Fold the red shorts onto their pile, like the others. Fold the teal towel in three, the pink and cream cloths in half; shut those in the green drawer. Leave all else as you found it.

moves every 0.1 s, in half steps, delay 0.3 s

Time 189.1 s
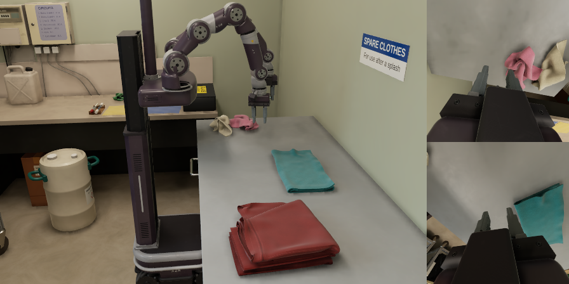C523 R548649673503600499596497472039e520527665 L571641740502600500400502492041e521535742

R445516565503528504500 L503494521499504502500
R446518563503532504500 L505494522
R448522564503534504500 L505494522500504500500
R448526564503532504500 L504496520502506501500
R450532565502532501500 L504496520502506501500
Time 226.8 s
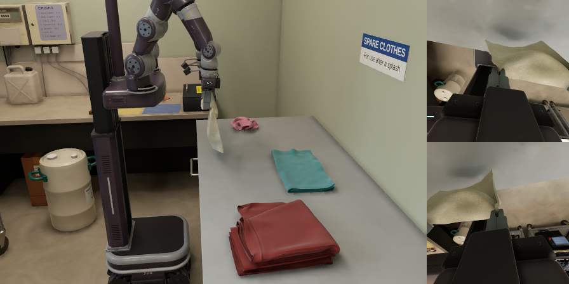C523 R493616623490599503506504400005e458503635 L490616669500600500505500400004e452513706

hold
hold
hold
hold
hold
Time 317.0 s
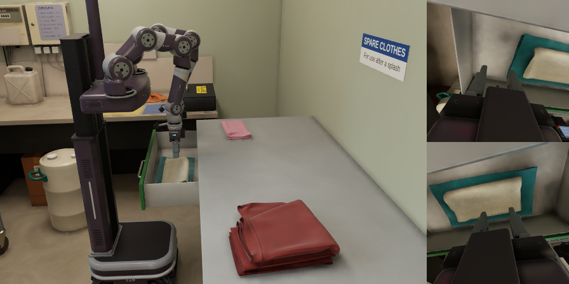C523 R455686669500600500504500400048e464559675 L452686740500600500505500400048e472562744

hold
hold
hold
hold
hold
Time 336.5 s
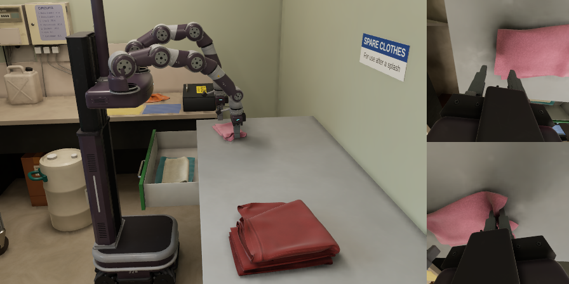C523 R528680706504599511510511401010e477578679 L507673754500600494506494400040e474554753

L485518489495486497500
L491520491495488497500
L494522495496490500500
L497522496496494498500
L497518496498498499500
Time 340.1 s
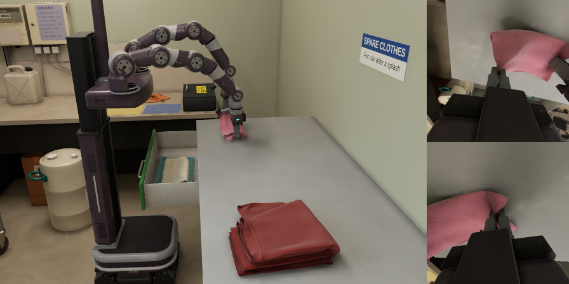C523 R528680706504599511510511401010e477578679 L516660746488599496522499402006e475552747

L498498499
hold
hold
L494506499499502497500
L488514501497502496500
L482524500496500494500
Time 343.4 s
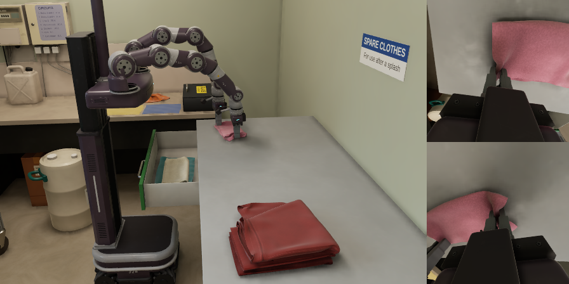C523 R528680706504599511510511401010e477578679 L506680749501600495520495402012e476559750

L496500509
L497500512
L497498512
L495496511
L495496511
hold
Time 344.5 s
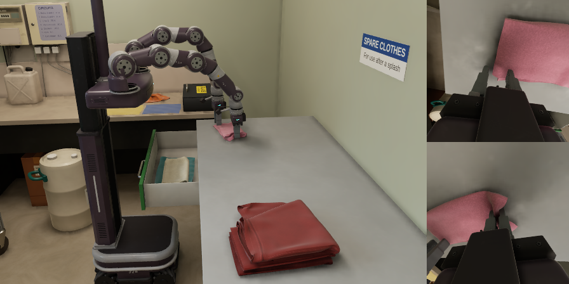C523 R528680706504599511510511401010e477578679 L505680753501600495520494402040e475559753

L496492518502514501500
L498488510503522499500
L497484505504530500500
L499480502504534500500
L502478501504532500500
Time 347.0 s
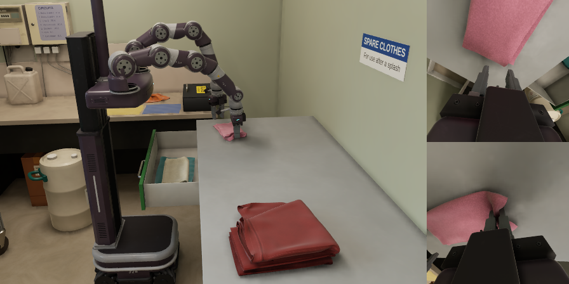C523 R528680706504599511510511401010e477578679 L505673757503600501410503456040e473552752

L497498492501526498500
L496498494500518500500
L497498496500510500500
hold
hold
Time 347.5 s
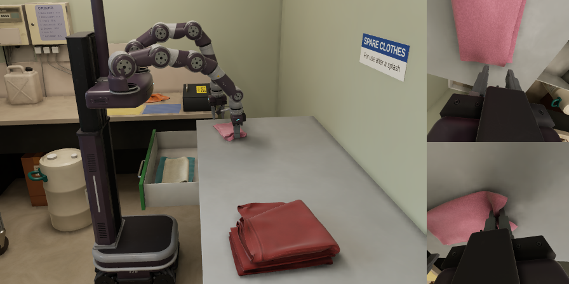C523 R528680706504599511510511401010e477578679 L506673755504600501402505482040e473552751

L496502498500496500494
L492508498500494500500
L489514499500492500500
L489520499501490498500
L492522498501490498500
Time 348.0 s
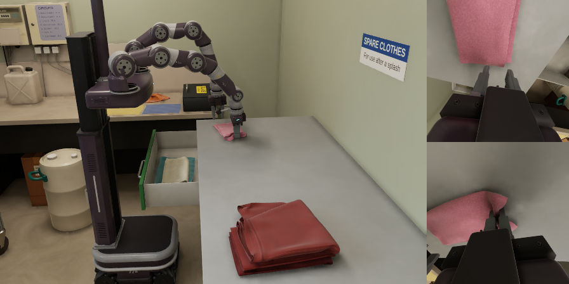C523 R528680706504599511510511401010e477578679 L505673755504600501401504483034e473553751

L494520499501490498500
L494522499
L496522498
L498516499
L498512499
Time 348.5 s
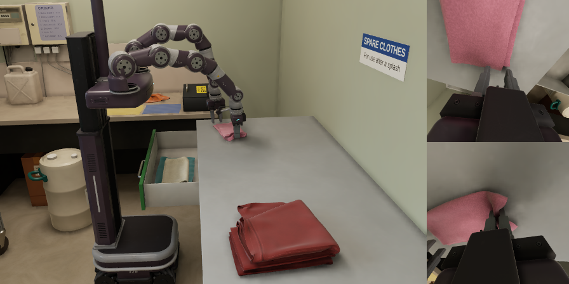C523 R528680706504599511510511401010e477578679 L503680755505600502403505475034e474558751

hold
hold
hold
L503506499499500502492
L507506499
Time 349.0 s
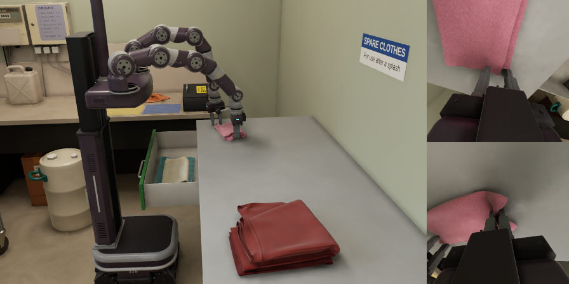C523 R528680706504599511510511401010e477578679 L503682755506600501403506475034e475560752

L506508501499498502492
L506506501
L503506499502500501492
hold
L498506499502502501496
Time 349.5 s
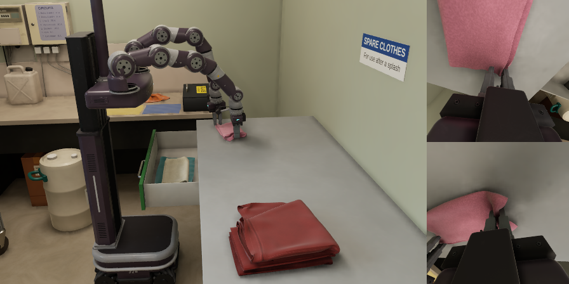C523 R528680705504599511510511401010e477578679 L505682755505600501404505474018e475560752

hold
L496508498499500502497
hold
hold
L498502499502500501500
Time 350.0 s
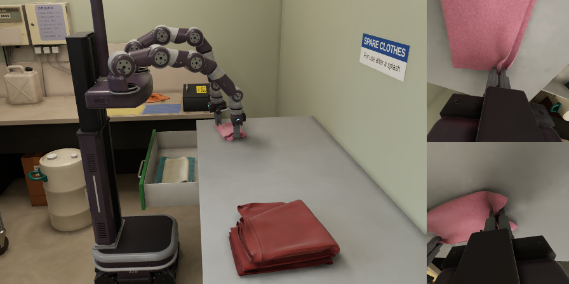C523 R528680705504599511510511401010e477578679 L506682755506600501403506475003e475560752

L499496497
L502490496502500501490
L502482496500500500500
L502476496
L504476497
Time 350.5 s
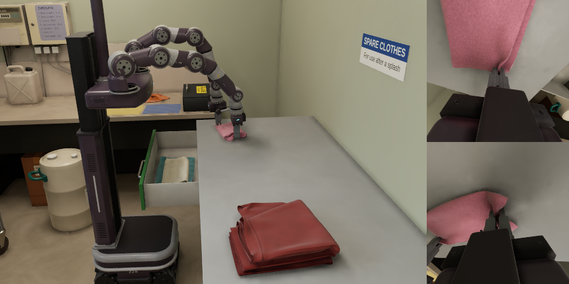C523 R528681706504599511510511401010e477578679 L506681755505600501403505474003e475560751

L502482496
L501486498
hold
hold
hold
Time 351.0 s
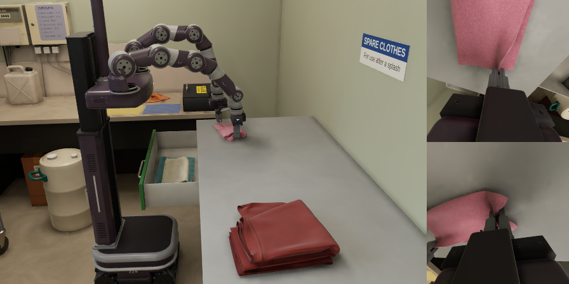C523 R528680706504599511510511401010e477578679 L507676754505600501403505475003e474556751

L502490496
L506482496499500502500
L511474496500500504500
L513470495500500504500
L517466492498500504500
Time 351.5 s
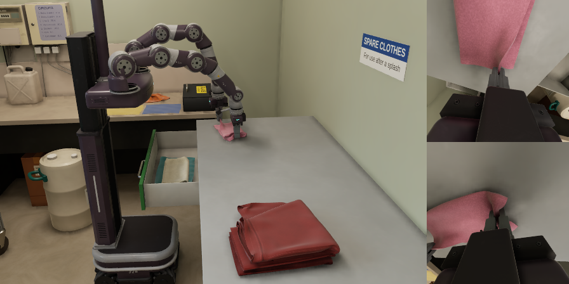C523 R528680706504599511510511401010e477578679 L508674754505600501403505475003e474554751

L517466492498500504500
L518466495498500504500
L520466496498500504500
L518468495
L520468494
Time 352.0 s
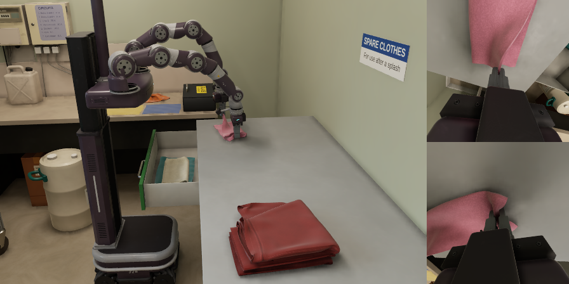C523 R528680706504599511510511401010e477578679 L513665753501600500403501474003e473550750

L520468494
L520468494
L517474497
L510482498
L505490498
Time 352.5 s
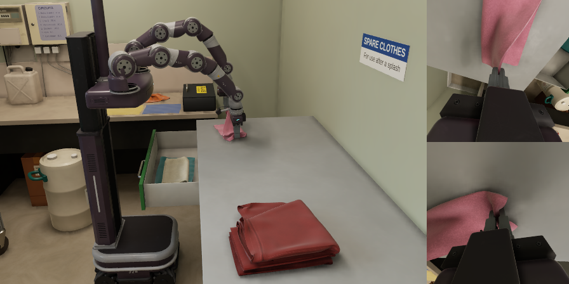C523 R528680706504599511510511401010e477578679 L519657752500600500403500475003e473547749

hold
hold
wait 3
L489502499
L481506498
L474512499
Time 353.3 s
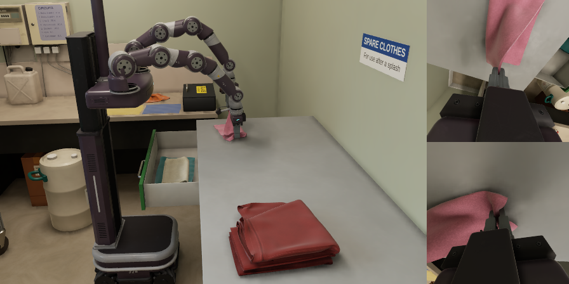C523 R528680706504599511510511401010e477578679 L520655751500600499403500474003e473546749

L468516498
L468520498
L468524498
L468526498
L470526497
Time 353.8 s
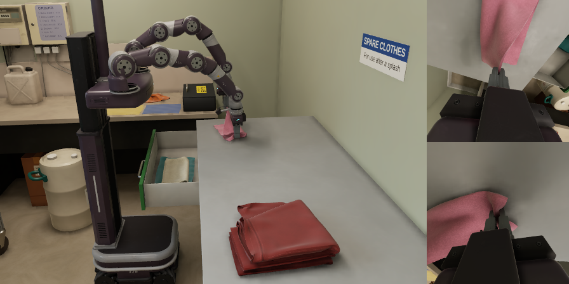C523 R528680706504599511510511401010e477578679 L514659751500600499403500474003e472546749

L472526498
L475528497
L477530498
L478532499
L478532499
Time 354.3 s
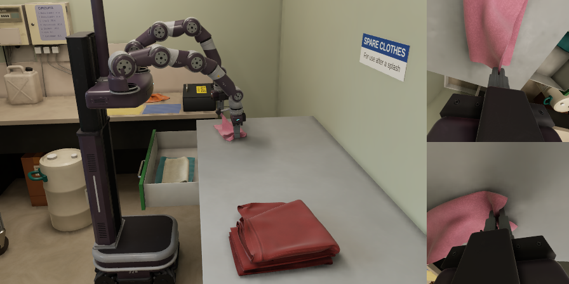C523 R528680706504599511510511401010e477578679 L507666751500600499403500474003e472549749

L481532498
L486526498
L489518499
L494508499
hold
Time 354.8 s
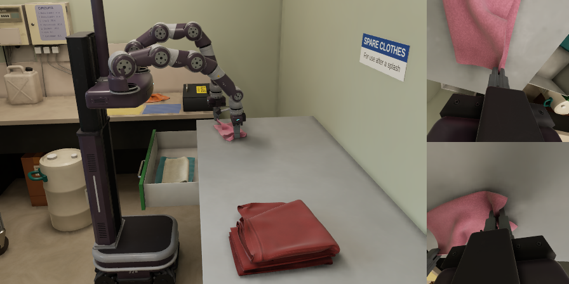C523 R528680706504599511510511401010e477578679 L502675751500600499403500474003e474555749

hold
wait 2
L496500503
L493502506
L491504509
L494502508
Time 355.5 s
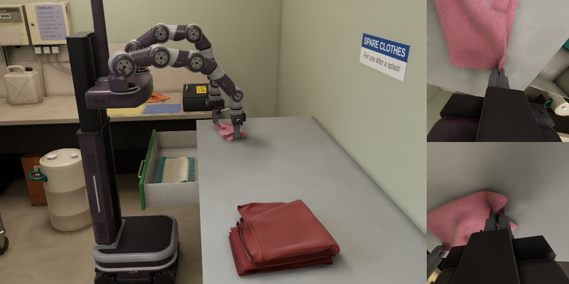C523 R528680706504599511510511401010e477578679 L501677751500600500403500474003e474556749

L496500505
hold
hold
hold
L493498497500500500529
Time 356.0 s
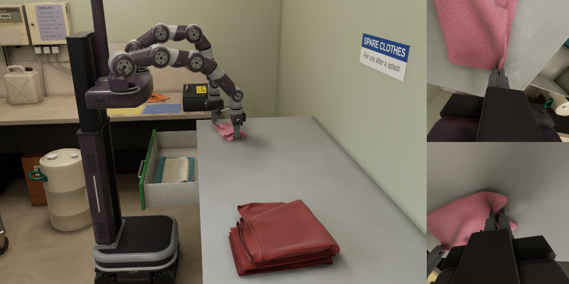C523 R528680706504599511510511401010e477578679 L500678753500600500403500474003e474556751

L488498497
L486498496
L486496496
L486496496
L486496496
hold
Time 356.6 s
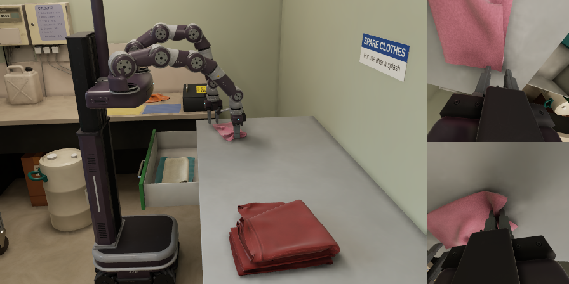C523 R528680706504599511510511401010e477578679 L498678752500600499403500474032e474555750

hold
hold
L493488497502500501522
L486480496
L486474496500494500500
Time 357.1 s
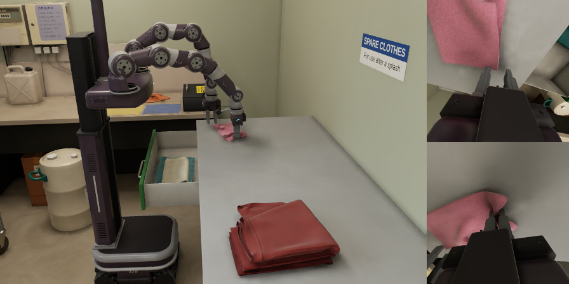C523 R528680706504599511510511401010e477578679 L496678752500600499403500474032e473555750

L490476498500486500500
L500478500500476500500
L509482504500470500500
L514484507500468500500
L517486506500468500500
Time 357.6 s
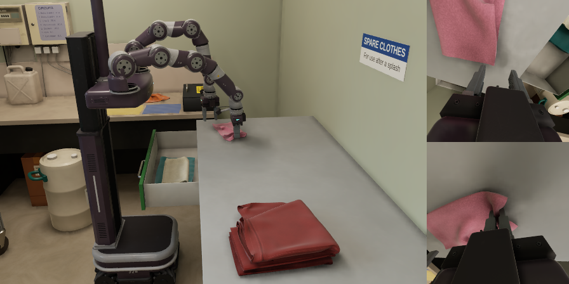C523 R528680706504599511510511401010e477578679 L495672751500600500407500462054e471549750

L517490506500468500500
L517492506500468500500
L516494503500468500500
L515494501500468500500
L514496498500468500500
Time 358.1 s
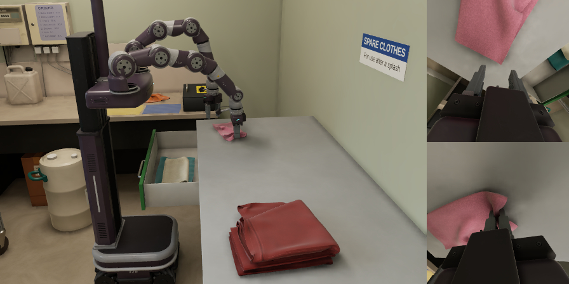C523 R528680706504599511510511401010e477578679 L499669753500600500421500438054e471548751

L512498497497468501500
L510498498497468501500
L510496498497468501500
L510496498497468501500
L512498497496468500500
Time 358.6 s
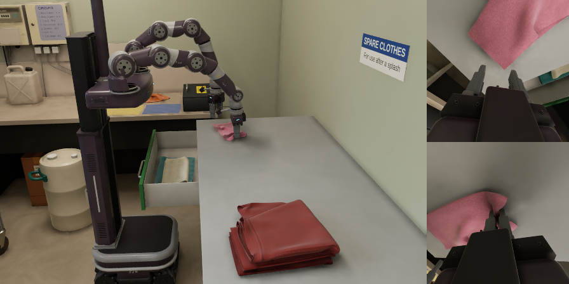C523 R528680706504599511510511401010e477578679 L504669753499600498446498416054e472549751

L511498496496468500500
L510498498497468501500
L510498498498468499500
L511498496498468499500
L509496495497468501500
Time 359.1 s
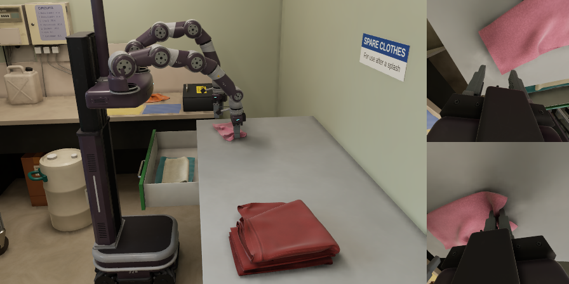C523 R528680706504599511510511401010e477578679 L507669753500600495474495404054e473551752

L508496497497468501500
L510498498497468501500
L510498498497468501500
L508498497496468500500
L506498496496470498500
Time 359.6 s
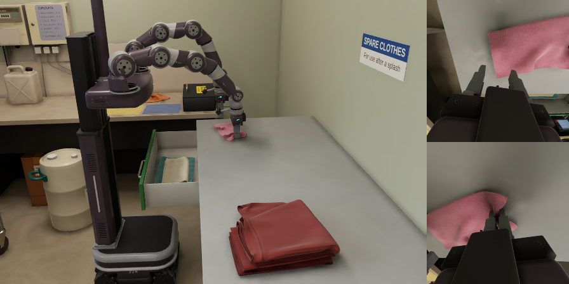C523 R528680706504599511510511401010e477578679 L510669752501600492501492400054e473552753

L504498495498476499500
L504498497499482502500
L501498498500490500500
hold
hold
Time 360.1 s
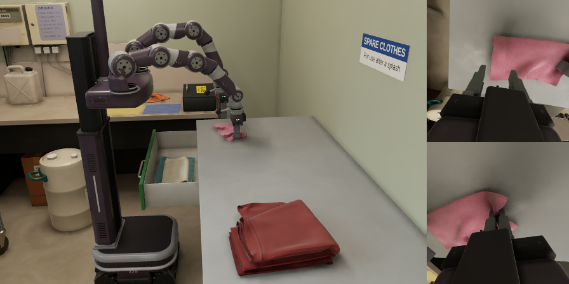C523 R528680706504599511510511401010e477578679 L512669752502599490526490404054e474552753

hold
L502504496500500500500
L506512492500498500500
L509520491
L509526491500498500500
L506528492
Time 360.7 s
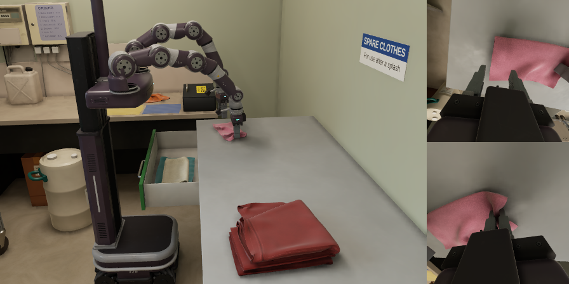C523 R528680706504599511510511401010e477578679 L512669751503599490527490404054e474554753

L503530493500498500500
L500530496
L498530499
L498526499
L498518499
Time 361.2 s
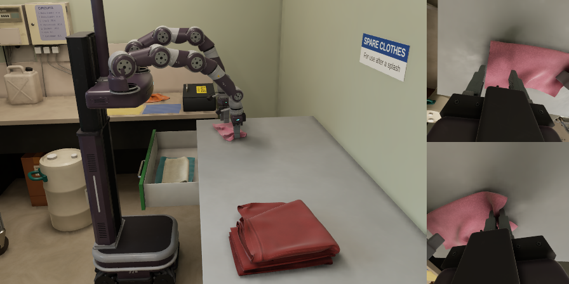C523 R528680706504599511510511401010e477578679 L514677750502599490529490405054e476562752

hold
hold
hold
hold
hold
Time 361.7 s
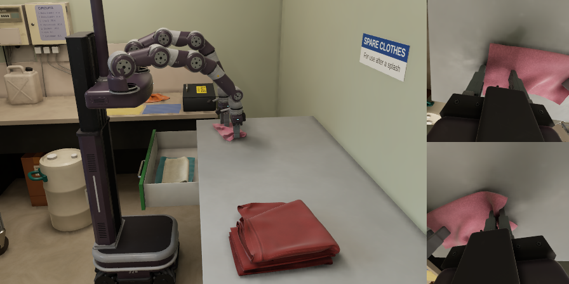C523 R528680705504599511510511401010e477578679 L515681750503600491529490405053e477565752

L497502501
L496496503
L496490505
L496486505500500500500
L496488500
hold
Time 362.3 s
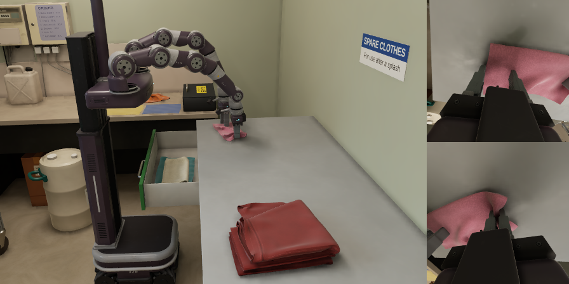C523 R528681706504599511510511401010e477578679 L514680751503600491529490405054e476564752

hold
hold
L500502500501500498508
L498506499
L498510499
L498510499
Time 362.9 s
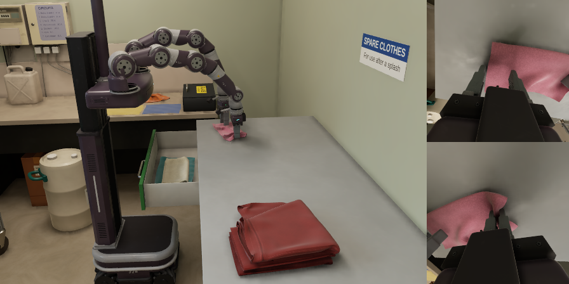C523 R528680706504599511510511401010e477578679 L514679751503600491529490405054e476563752

L498508499
L496508498
hold
hold
hold
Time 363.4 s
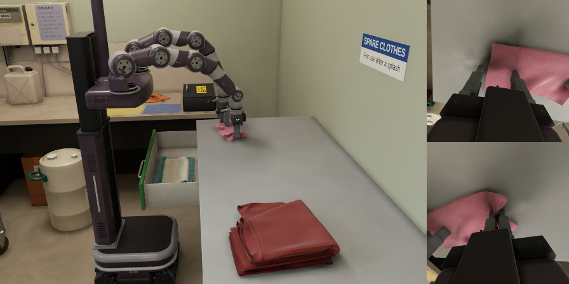C523 R528680706504599511510511401010e477578679 L514682751503600491529490405061e477565752

L498504495497500501492
L500504491496500500500
L501506487494500499492
L501504487494500499492
L501506483494500499500
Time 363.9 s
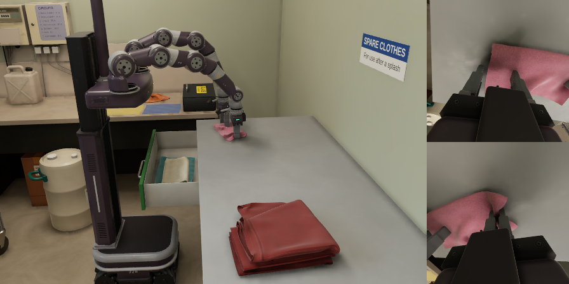C523 R528680706504599511510511401010e477578679 L514682750503599490529489405054e477565752

L503506484495500497492
L503506484493500497500
L502506486492500498492
L501506487
L500506491498500499492
